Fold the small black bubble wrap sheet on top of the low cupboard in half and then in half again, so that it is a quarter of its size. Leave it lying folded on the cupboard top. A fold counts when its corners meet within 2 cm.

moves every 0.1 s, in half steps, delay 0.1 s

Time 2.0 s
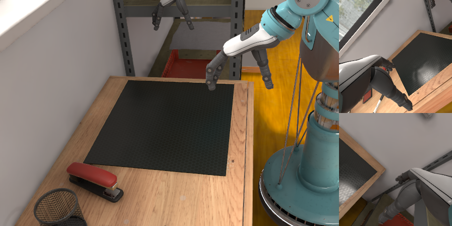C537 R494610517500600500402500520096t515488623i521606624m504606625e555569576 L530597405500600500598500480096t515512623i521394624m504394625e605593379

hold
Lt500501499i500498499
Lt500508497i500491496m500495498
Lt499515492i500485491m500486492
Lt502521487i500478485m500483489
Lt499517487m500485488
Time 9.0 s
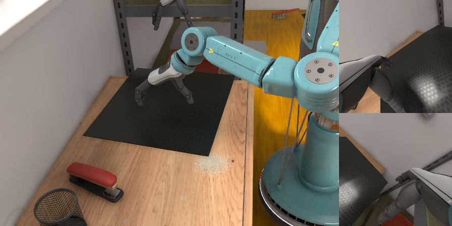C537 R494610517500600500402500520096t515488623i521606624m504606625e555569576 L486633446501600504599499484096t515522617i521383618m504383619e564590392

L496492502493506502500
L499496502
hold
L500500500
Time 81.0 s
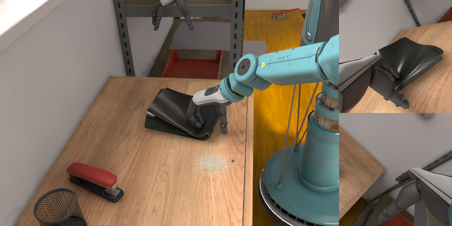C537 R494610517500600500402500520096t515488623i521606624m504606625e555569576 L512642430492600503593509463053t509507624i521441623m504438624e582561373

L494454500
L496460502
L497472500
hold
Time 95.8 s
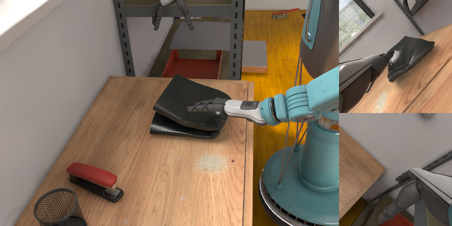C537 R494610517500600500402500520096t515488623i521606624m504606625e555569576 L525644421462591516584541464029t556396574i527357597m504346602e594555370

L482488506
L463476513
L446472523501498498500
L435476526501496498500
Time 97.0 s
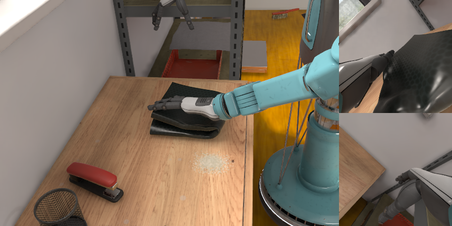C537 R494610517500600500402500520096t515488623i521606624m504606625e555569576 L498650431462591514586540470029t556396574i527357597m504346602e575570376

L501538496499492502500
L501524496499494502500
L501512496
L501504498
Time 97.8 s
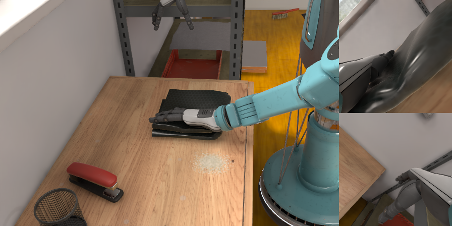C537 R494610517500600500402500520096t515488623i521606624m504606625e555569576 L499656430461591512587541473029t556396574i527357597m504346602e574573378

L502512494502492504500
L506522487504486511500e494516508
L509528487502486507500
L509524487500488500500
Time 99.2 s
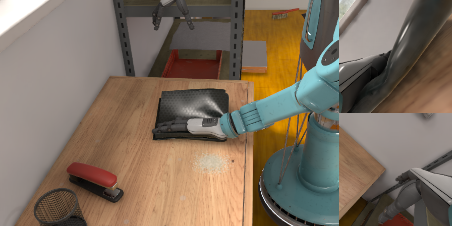C537 R494610518500600500402500520096t515488623i521606624m504606625e555569576 L501662427460591508590541484031t556396574i527355595m505346601e573576379

L504468498t500501502
L503446500i499504504
L504432498500500497500t499499500i500500501m500499500
L508428497t499499499i501498498m500498499
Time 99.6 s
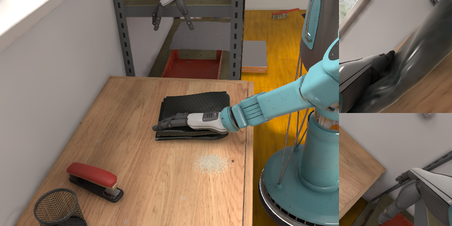C537 R494610517500600500402500520096t515488623i521606624m504606625e555569576 L501654426462592507591539484028t556397576i526360600m504348603e576570376

L519436493500500497500i501498497
L530446489i501498498
L534460487
L532472488
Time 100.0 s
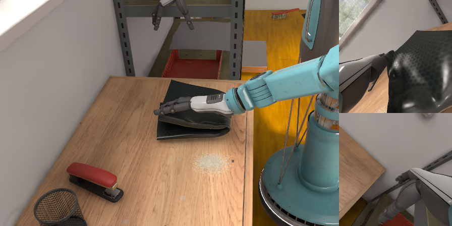C537 R494610517500600500402500520096t515488623i521606624m504606625e555569576 L507640424463593507591538484030t555396575i527356597m504346602e584561372

L519484493i500500499
Li500501500
L501500498
Li500501500
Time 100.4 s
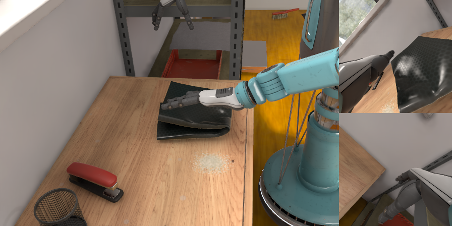C537 R494610517500600500402500520096t515488623i521606624m504606625e555569576 L510638423463593507591538484029t555396575i527359600m504346602e587559371

Li500501500
Li500497496
hold
hold
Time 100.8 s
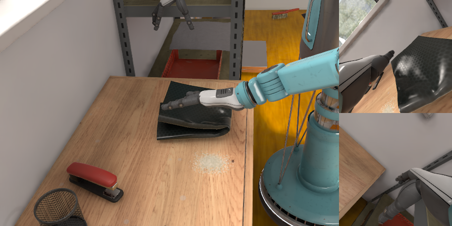C537 R494610517500600500402500520096t515488623i521606624m504606625e555569576 L510638423463593507591538484028t555396575i526360602m504346602e587559371

hold
hold
L523502498500502503500
L548504496500502506500
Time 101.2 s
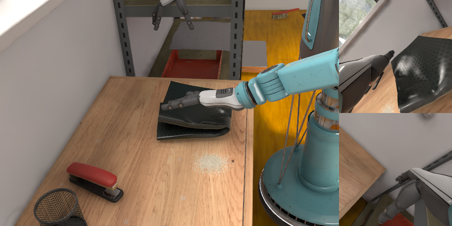C537 R494610517500600500402500520096t515488623i521606624m504606625e555569576 L510638423463593507591538483028t555396575i526360601m504346602e588559371

L572508496502502507500
L582514496502502507500
L588522496500502506500
L585532496
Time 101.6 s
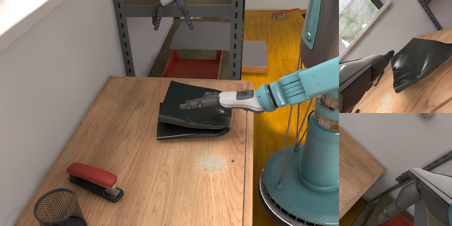C537 R494610517500600500402500520096t515488623i521606624m504606625e555569576 L525640423458590508589543482028t555396575i526360601m504346602e593555370

L575548496500500503500
L562562495
L545570494
L529568491
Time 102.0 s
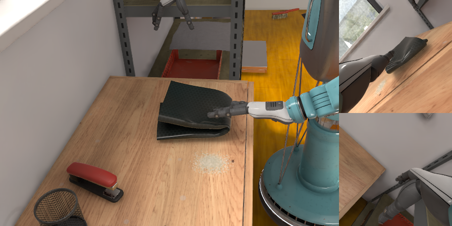C537 R494610517500600500402500520096t515488623i521606624m504606625e555569576 L540651421456590509588544483028t555396575i526360601m504346602e589562371

L516560490
L508550488
L502536491
L502528491i500500499m500501501
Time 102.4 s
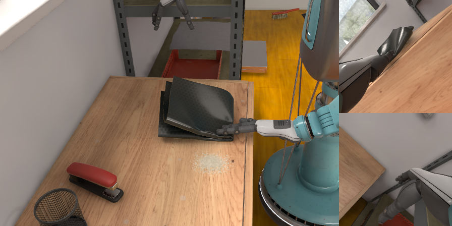C537 R494610518500600500402500520096t515488623i521606624m504606625e555569576 L543662420455589509587545482031t555396575i527357597m504345600e585570373

L501520493i500500499
Li499501500m500504504
Li499502501m500504504
Li499503501m500506506
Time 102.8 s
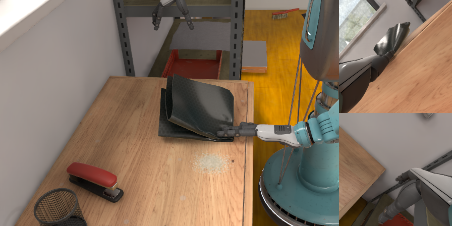C537 R494610518500600500402500520096t515488623i521606624m504606625e555569576 L543663419454588509586547482033t555396575i528354593m505343598e585571373

Li498503502
Li498505502m499507507
Li498505504m499508509
Li499505505m499508510
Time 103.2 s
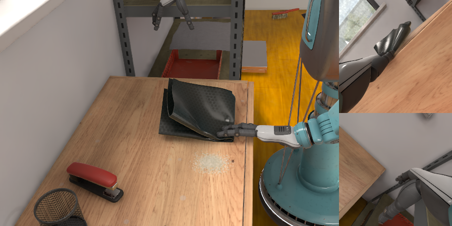C537 R494610518500600500402500520096t515488623i521606624m504606625e555569576 L543664419454588509587547482033t555396575i527354591m505344597e585571373

Li499505507m499509510
Li499505508m499509511
Li499506508m499510511
Li499505506m499510511
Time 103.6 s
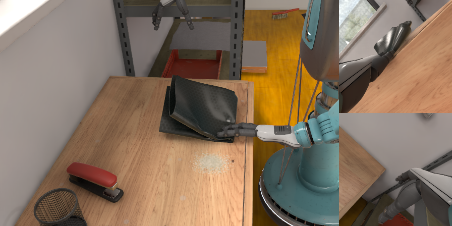C537 R494610518500600500402500520096t515488623i521606624m504606625e555569576 L543664419454588509587547482032t555396575i526354593m505344599e585571373

Li499506508m499510511
Li499507509m499511512
Li500507509
hold
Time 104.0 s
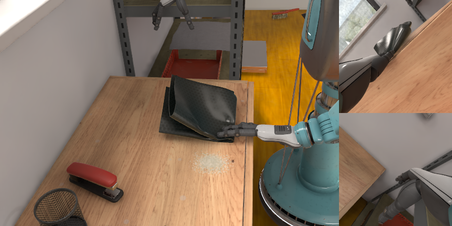C537 R494610518500600500402500520096t515488623i521606624m504606625e555569576 L543663419453588509586548482031t555396575i526355595m504345600e585571373

Li500507508m499511511
hold
hold
Lm500511511
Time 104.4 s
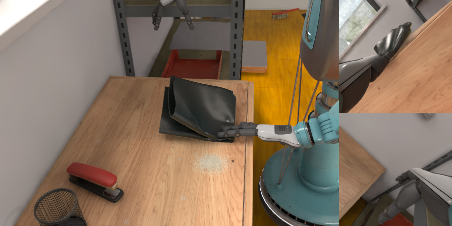C537 R494610518500600500402500520096t515488623i521606624m504606625e555569576 L543663419453588510586548482030t555396575i526356596m504346601e585571373

Li500507507
L503502497
L503488497i500507507
L501464498
L499440502
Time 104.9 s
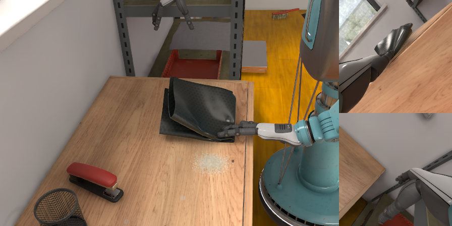C537 R494610518500600500402500520096t515488623i521606624m504606625e555569576 L543661419454589509587546482026t555396575i527360600m504350606e587567372

L497434521500500494500i500499500m500503503
L499446547i500495495m500494495
L504468564i500495494m500492492
L510488569m500493493
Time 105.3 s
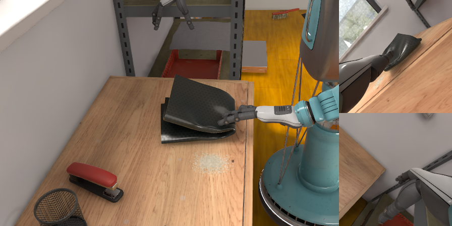C537 R494610518500600500402500520096t515488623i521606624m504606625e555569576 L543649425457590509588544482026t555396575i527359600m504352609e589562371

L511502562m500496495
L508506549i500499499e470540514
L507506529e475524510
hold
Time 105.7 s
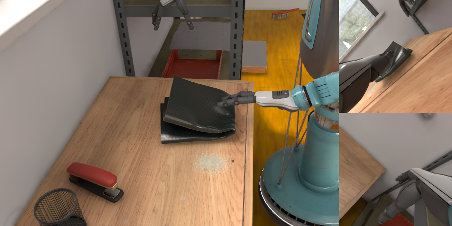C537 R494610517500600500402500520096t515488623i521606624m504606625e555569576 L545649437457590509588544483029t555396575i527357597m504347603e584569373

hold
L500500500
hold
hold
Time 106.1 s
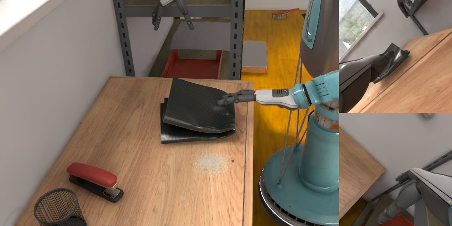C537 R494610517500600500402500520096t515488623i521606624m504606625e555569576 L545649437457590509588544482030t555396575i527357597m504347602e583570373

hold
hold
hold
L482492490
L463482479500498500500
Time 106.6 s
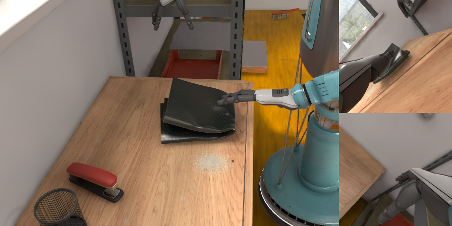C537 R494610517500600500402500520096t515488623i521606624m504606625e555569576 L544649437457590509588544482030t555396575i527357597m504347602e584569373

L444472473500496497500
L433466474498494493500
L425458480498494490500
L424454488498494487500
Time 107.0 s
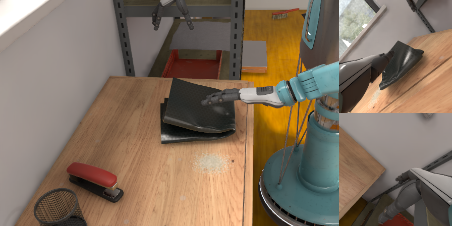C537 R494610517500600500402500520096t515488623i521606624m504606625e555569576 L529641431462592506591538486030t555396575i527357597m504347602e588561371

L429454494499494483500
L436460498499494483500
L449466501499494483500
L462472504499496486500
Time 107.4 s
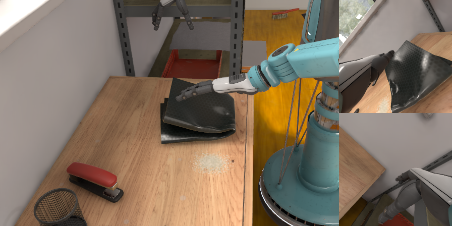C537 R494610517500600500402500520096t515488623i521606624m504606625e555569576 L518633431472596503595528489030t555396575i527357597m504347602e587558371

L478484505499498492500
hold
hold
hold
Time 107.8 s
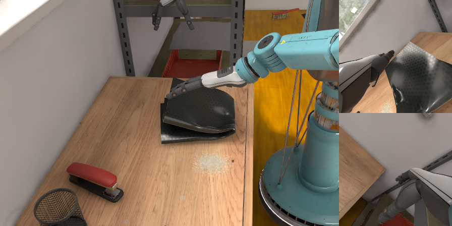C537 R494610517500600500402500520096t515488623i521606624m504606625e555569576 L515631431476597503596524489030t555396575i527357597m504347602e586559371

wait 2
Lt510507503i499505505m500502502
Lt523532520i497516516m500511510
Lt515561538i496526522m500523517
Lt482586546i495534522m500537519
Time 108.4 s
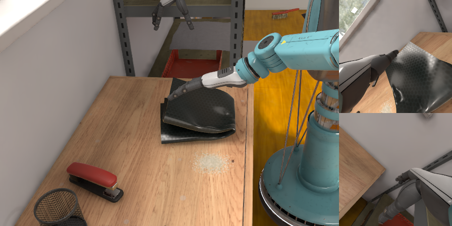C537 R494610517500600500402500520096t515488623i521606624m504606625e555569576 L515631431476597503596524489044t576422592i524370611m504358612e586559371

Lt441587532i497523513m500530513
Lt444561514m500520507
Lt467527501i500503501m500511502
Lt491513497
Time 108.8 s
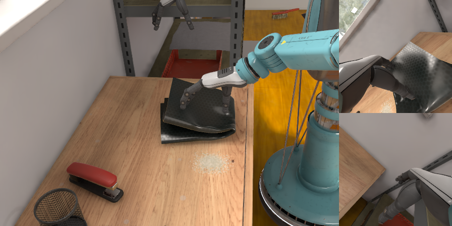C537 R494610517500600500402500520096t515488623i521606624m504606625e555569576 L515631431476597503596524489096t520507625i521394624m504391625e586559371

Lt495506498
hold
L497506500500500494500
L492522503497500482500
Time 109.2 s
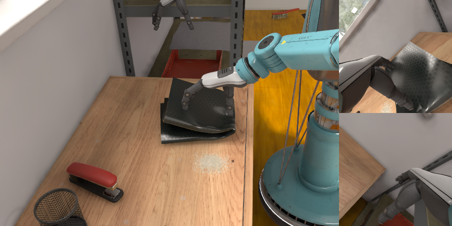C537 R494610517500600500402500520096t515488623i521606624m504606625e555569576 L515632431477597503597523489096t516512623i521394624m504393625e585559372

L486538507496500473500t499500500
L485550505496500471500
L489548504498500475500
L493538502499500483500
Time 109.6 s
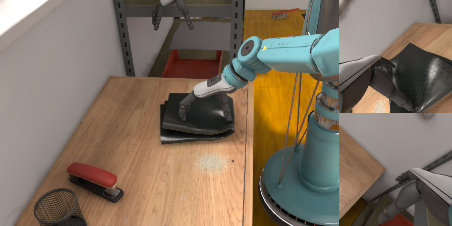C537 R494610517500600500402500520096t515488623i521606624m504606625e555569576 L513642432498600500599502489096t515512623i521394624m504393625e577563375

L497526500499500492500
hold
L502504501500500497500
Lm500501500
